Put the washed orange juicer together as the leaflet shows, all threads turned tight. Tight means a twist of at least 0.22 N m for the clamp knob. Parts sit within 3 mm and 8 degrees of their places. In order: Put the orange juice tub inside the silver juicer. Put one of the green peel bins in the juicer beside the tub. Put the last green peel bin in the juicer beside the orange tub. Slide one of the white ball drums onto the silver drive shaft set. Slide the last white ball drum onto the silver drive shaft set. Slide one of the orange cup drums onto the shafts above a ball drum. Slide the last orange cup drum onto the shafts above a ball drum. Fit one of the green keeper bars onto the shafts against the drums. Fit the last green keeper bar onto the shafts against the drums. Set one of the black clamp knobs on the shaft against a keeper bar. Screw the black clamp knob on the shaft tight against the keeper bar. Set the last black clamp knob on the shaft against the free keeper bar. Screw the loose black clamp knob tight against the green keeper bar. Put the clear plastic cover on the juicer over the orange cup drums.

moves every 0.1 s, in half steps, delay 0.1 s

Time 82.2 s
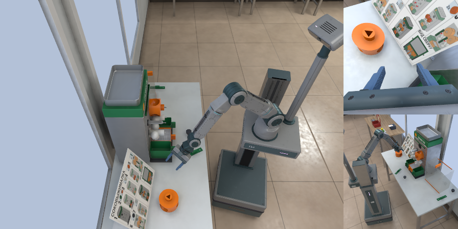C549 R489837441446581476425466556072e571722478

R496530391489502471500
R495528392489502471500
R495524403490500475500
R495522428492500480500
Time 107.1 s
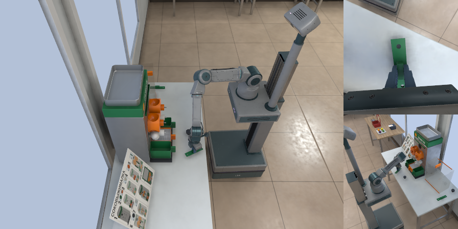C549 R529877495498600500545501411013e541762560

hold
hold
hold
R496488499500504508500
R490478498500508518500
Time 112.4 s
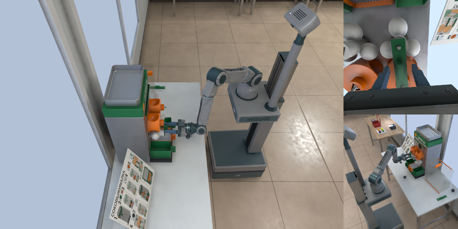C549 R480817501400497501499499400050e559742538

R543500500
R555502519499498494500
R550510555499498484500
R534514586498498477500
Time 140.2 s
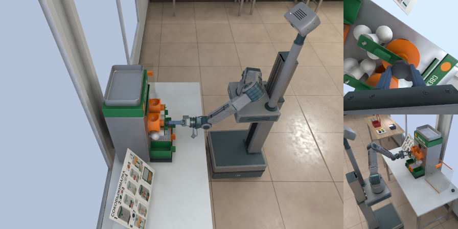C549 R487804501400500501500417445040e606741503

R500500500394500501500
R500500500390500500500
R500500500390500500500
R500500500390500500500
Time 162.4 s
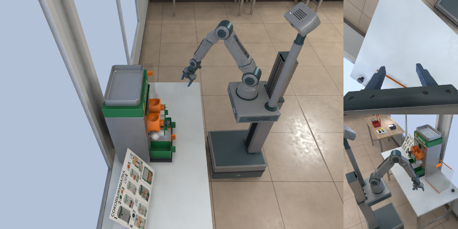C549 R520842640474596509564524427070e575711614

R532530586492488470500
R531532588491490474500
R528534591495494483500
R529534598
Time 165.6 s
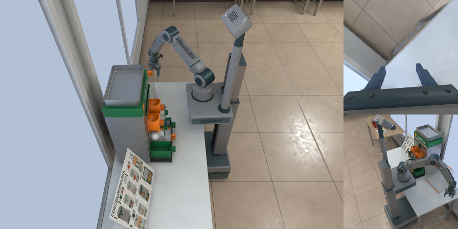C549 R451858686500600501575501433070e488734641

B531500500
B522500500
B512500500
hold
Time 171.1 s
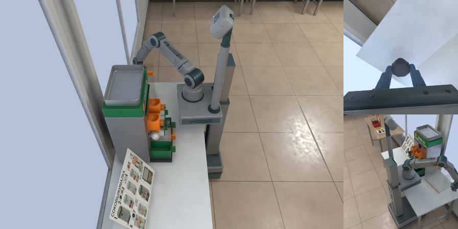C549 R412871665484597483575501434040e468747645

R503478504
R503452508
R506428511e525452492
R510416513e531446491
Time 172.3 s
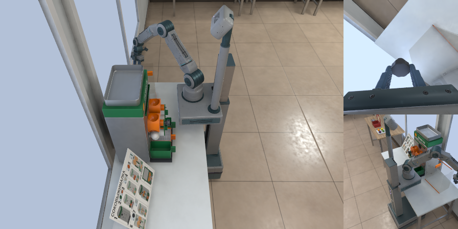C549 R418826668484597483575501433040e482719634

R502472502
R502492500
hold
hold
hold
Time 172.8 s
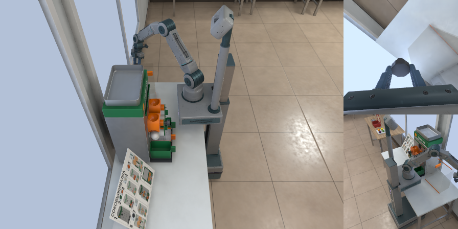C549 R419821668484597482575501433040e485716632

B495500500
B487500500
B477500500
B467500500
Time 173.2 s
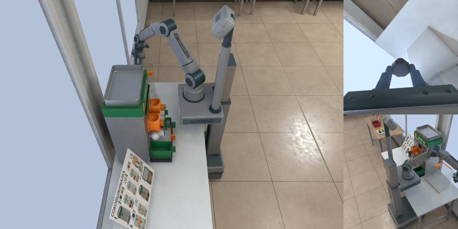C549 R422821668484597482575500433040e487716632

B459500499
B452500499
B446500499
B440500500
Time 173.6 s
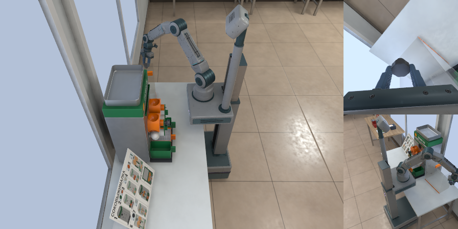C549 R441821669484597483575500433040e504716633

B436500500
B433500500
B431500500
B431500499
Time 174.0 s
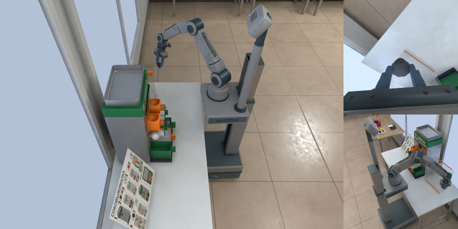C549 R469821670484597483574501433040e531716634

B432500499
B435500499
B438500500
B443500500
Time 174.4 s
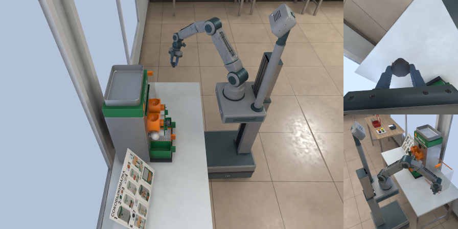C549 R499821671483597483574501433040e561716635

B450500500
B457500500
B465500500
B474500500
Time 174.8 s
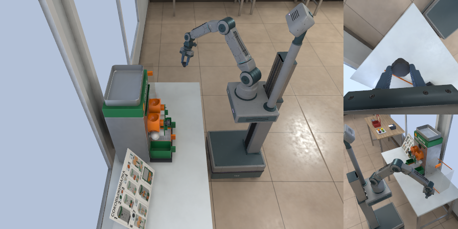C549 R520821672483597483574501433040e583716635

B483500500
B492500500
hold
hold
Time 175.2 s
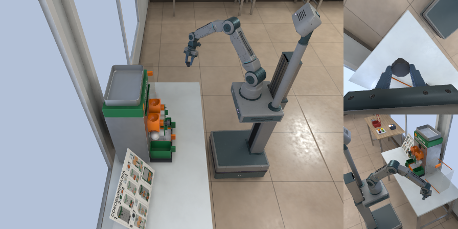C549 R526821672483597483574501433040e592716636

hold
hold
R489494483503494506500
R476488463506486511500
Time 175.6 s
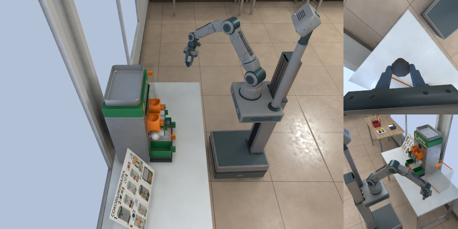C549 R526821672483597483575501433040e592716636

R467482444509478517500
R464482437511474519500
R463482431511472521500
R463484429511472521500
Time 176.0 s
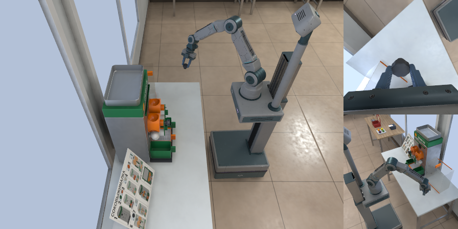C549 R518817660474596486584515448040e593711631

R466484426513472520500
R468486424513472518500
R472486423515472518500
R474488423515472518500
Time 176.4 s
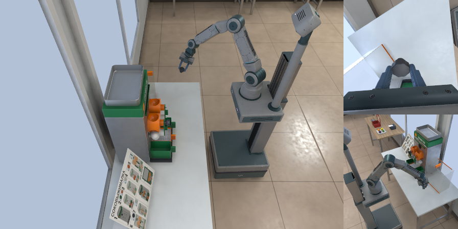C549 R511814643463592489589532469040e596706625

R476486423515472518500
R476488421515472518500
R478490420515472518500
R480490420517472518500
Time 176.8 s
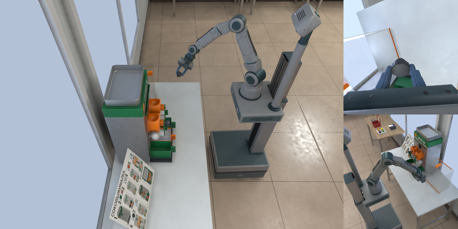C549 R505811626453588491588547493040e598703619

R482490420517472518500
R484490420519474517500
R486492421519474519500
R486492421519476519500
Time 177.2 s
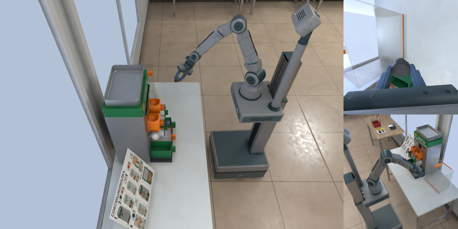C549 R501809609443582492580557517040e598701614

R486492421519476519500
R488492419519476519500
R490494421521478519500
R490494425521478519500
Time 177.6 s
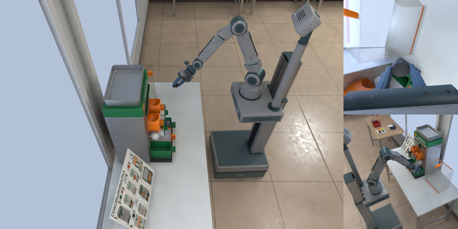C549 R498808592433574492566563540040e596700607

R490494423521478521500e485498442
R490494425521480521500
R492494424522482523500
R495494426522482523500
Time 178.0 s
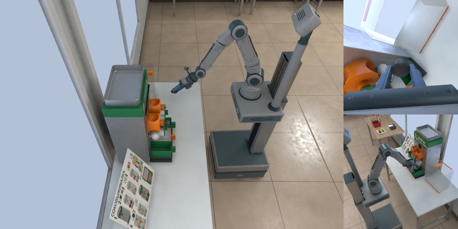C549 R496806575424564492548564560040e592699594

R495494428522484523500
R495494430524484525500
R497496430524486525500
R497496430522486525500
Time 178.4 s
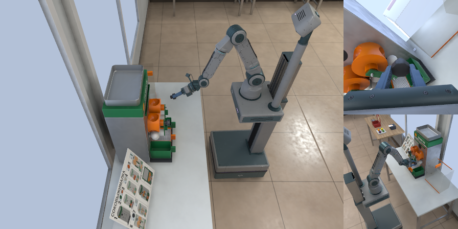C549 R495805559414551492528559575040e588701583

R498496432522488525500
R498496434522490527500
R498496434522490527500
R497498438522492527500
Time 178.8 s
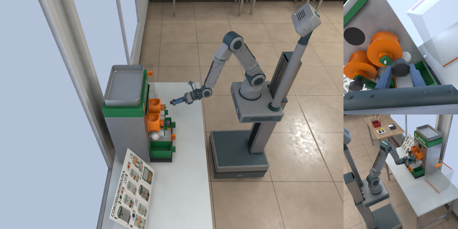C549 R495804544407535492511549586040e583705573

R496498450518494524500
R495500464513496516500
R498500484507498509500
hold
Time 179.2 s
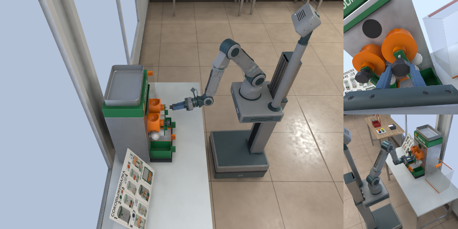C549 R494804534403522492501539592040e578711564

hold
hold
R490500500
R480500499
R476500502
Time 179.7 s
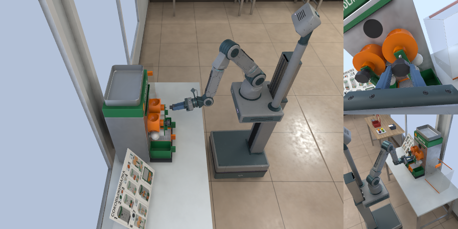C549 R493804534403521492501539592040e577712563

R480500501
R486500500
R490500500492500499500
R492498501451500499500
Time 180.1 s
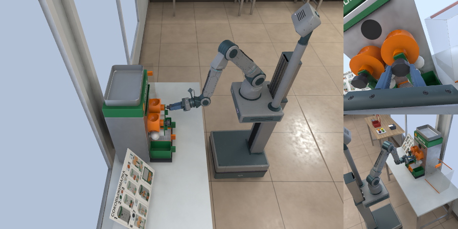C549 R489804534403521492501538592040e576713563

R494498501407500502500
R494498499387500501500
R494500499383500502500e442548572
R494500499383500502500
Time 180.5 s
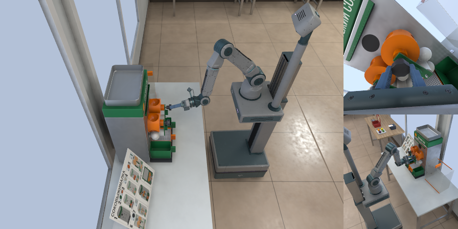C549 R488804534403513481500582558040e569717573

R494502501383500500500
R494500501381500500500
R494500503381500500500
R494500503383500500500
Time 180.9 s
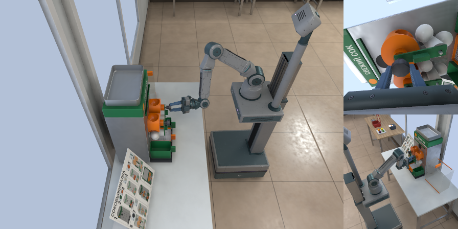C549 R488804534403492478498597475040e557731587

R494500501383500500500
R498500500383500500500
R500500500387500501500
R504502501415500501500
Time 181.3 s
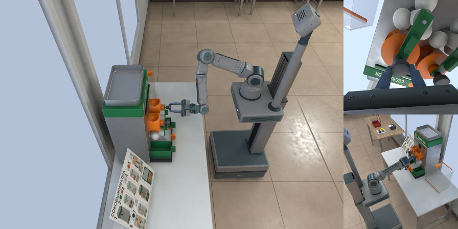C549 R488804534403477491498543410040e548752598

R506502501449500500500
R506502501476500500500
hold
hold
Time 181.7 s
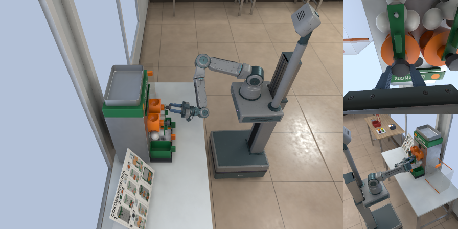C549 R488804534403474501499501400040e545764602

R506502501500500498516
hold
hold
hold
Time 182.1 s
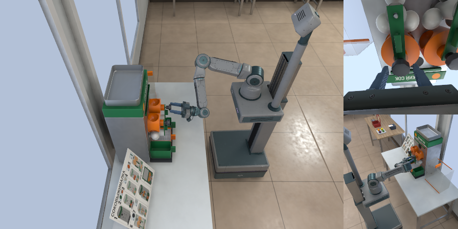C549 R489804534403475501499500400056e545764603

R500500498508500499500
R500498498546502495500
R500498500587502489500e522406472
R500498500605504486500
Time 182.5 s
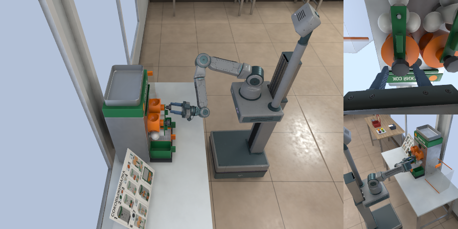C549 R489804534403476498498515401056e546760601

R500500502609508487500
R498502500609510487500
R498500500610512489500
R500500500608514494500
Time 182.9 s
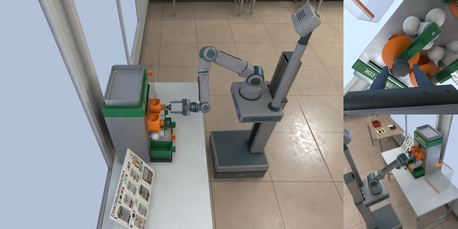C549 R489804534401491491498582443056e553739591

R500500500609514498500
R500500498609512500500
R500500500609510500500
R500498500609506501500
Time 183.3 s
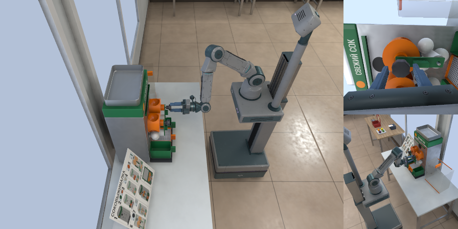C549 R488804534400499498498598521056e560728576

R500500500609502500500
R500500500609502500500
R500500500609502500500
R500500500609500500500e524490458
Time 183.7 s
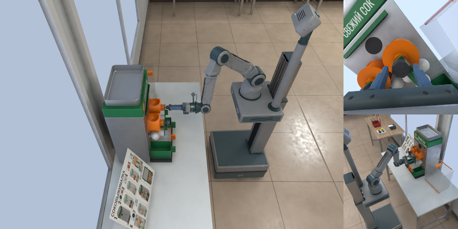C549 R488804534400499501500551586056e566724563

R500500500609500498500
R500500502609502500500
R500500500611500499500
R500500500611500497500
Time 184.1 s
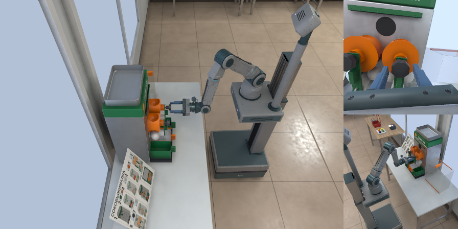C549 R488803534400499501501472596056e571723553

R500498502609502499500
R502500500609500500500
R500502498609500499500e522506460
R500500500609500499500
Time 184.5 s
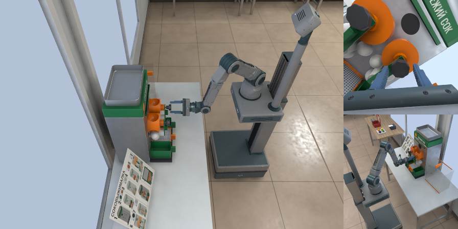C549 R488804534400499501501410544056e577723542

R500500502609500500500
R502500500609500500500
R500500500605502500500
R500500500579502500500
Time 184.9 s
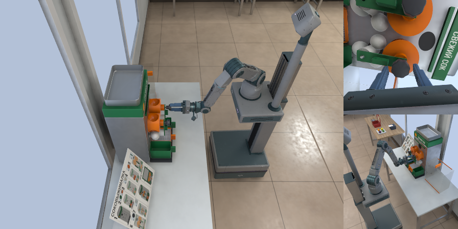C549 R488804534400499501500407464056e583725533

R500500500546500499460
R500500502520500499460
R500500502506500501460
R500500500500500500490
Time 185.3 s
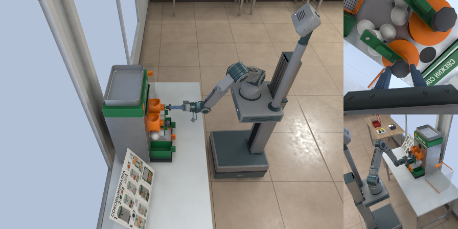C549 R488804534400500501499429430040e586727528

R500500500492500499490
R500500500454500501490
R500500500413500501500e470484543
R500500500393500500500
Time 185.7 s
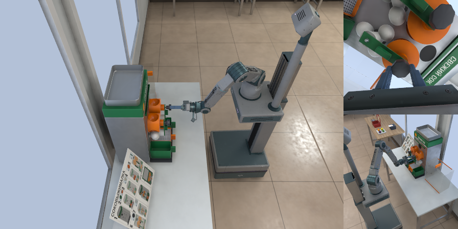C549 R488804534400499501500420440040e585726529

R500500500389500501500
R500500500391500501500
R500500500391500501500
R500500500391500501500
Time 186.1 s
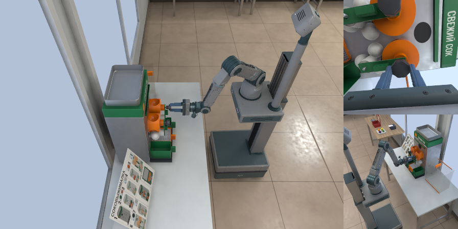C549 R488804534400499501501401517039e578723540

R500500500389500501500
R500500500389500501500
R500500500391500501500
R500500500391500501500
